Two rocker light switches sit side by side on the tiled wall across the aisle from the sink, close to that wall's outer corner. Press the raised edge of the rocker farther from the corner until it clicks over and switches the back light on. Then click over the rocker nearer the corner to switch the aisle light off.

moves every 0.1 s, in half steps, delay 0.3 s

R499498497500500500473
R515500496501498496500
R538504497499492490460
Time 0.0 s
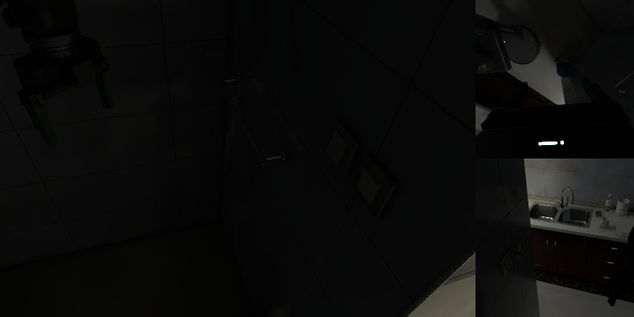C543 R439586359500600500546500589110e393554283

R565508496498488482460
R588510498498484474460
R599510499498480470460
R604512499498480470460
R602512498498480470460
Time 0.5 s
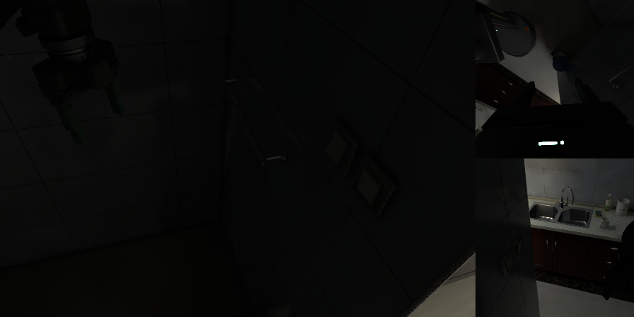C543 R449587359510600499540497592070e395554284

R602512498497480469500
R601512500497480469500
R602512503499480468500
R602512503499480468500
R602514503498480470500
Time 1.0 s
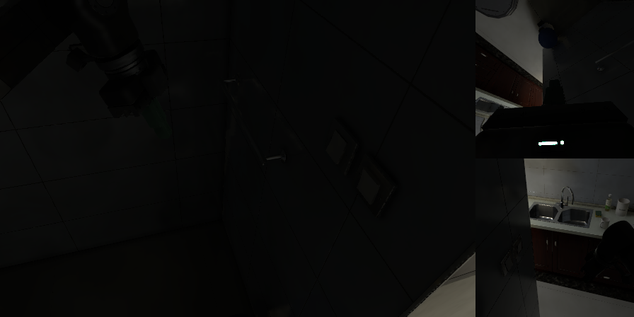C543 R477591359536593501520491598000e400557287

R600516504497480469500
R598516508498480467500
R597516509499480468500
R597518509499480468500
R596522511498480470500
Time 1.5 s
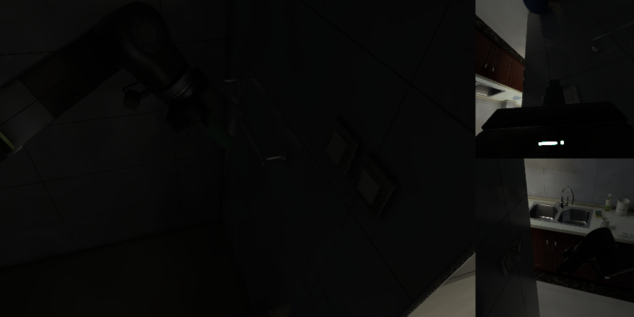C543 R504595361559580508499491600000e407559289

R595524513498480470500
R587524514498482470500
R574524515499482473500
R558520514500486478500
R543516512501490484500
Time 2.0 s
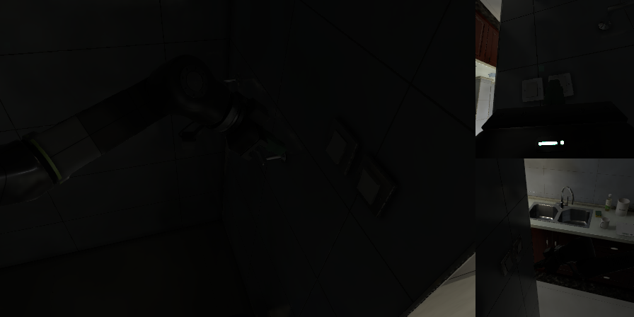C543 R529601365576562519479496598000e416563291

R524512507499494490500
R509504501501496496500
hold
hold
hold
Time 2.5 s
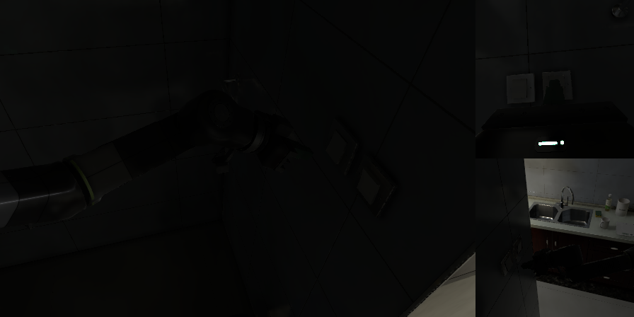C543 R541606368582551526470500595000e423568294

hold
hold
R498496496
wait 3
R512510503
R529520510
